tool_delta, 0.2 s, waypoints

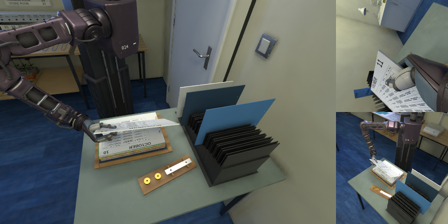R -169 445 356, 96 -23 15, 26 60 -76, 0, tips 13 33 104, 17 46 105, 4 45 105, -10 41 102, -24 43 92. Base. Camera 660, 4 70 72, 100 -6 0

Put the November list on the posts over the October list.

R475495483493502520499t502512495i500491497m500498499r500498499l500500500 B500500500
